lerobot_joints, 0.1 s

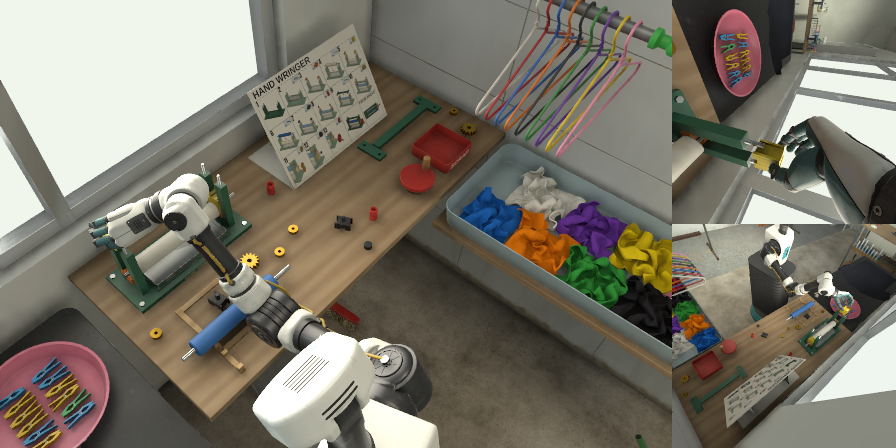R joints 72 12 82 41 -86 -87, 755 -237 232, 82 -12 -57, 16 99 2, 28, tips 21 32 124, 23 72 128, 4 77 125, -13 77 122, -27 79 109. Torso joints 194. Base. Camera -39 252 1255, 29 -55 -78, -89 -46 0
{"j1.pos": 72.4, "j2.pos": 11.5, "j3.pos": 82.3, "j4.pos": 41.3, "j5.pos": -86.0, "j6.pos": -87.2, "grip.pos": 29, "thumb_x.pos": 21.3, "thumb_y.pos": 31.5, "thumb_z.pos": 124.1, "index_x.pos": 22.6, "index_y.pos": 71.8, "index_z.pos": 127.7, "middle_x.pos": 4.1, "middle_y.pos": 76.8, "middle_z.pos": 125.1, "ring_x.pos": -12.7, "ring_y.pos": 77.0, "ring_z.pos": 121.6, "little_x.pos": -27.5, "little_y.pos": 79.3, "little_z.pos": 109.0, "t1.pos": 193.9, "forward.pos": 0.0, "left.pos": 0.0, "turn_left.pos": 0.0}

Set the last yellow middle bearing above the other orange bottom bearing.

{"j1.pos": 70.8, "j2.pos": 11.7, "j3.pos": 82.8, "j4.pos": 41.5, "j5.pos": -84.8, "j6.pos": -87.6, "grip.pos": 14, "thumb_x.pos": 21.9, "thumb_y.pos": 37.6, "thumb_z.pos": 122.5, "index_x.pos": 22.1, "index_y.pos": 66.5, "index_z.pos": 126.9, "middle_x.pos": 4.1, "middle_y.pos": 76.6, "middle_z.pos": 125.1, "ring_x.pos": -12.8, "ring_y.pos": 76.5, "ring_z.pos": 121.6, "little_x.pos": -27.5, "little_y.pos": 79.2, "little_z.pos": 109.0, "t1.pos": 193.9, "forward.pos": 0.0, "left.pos": 0.0, "turn_left.pos": 0.0}
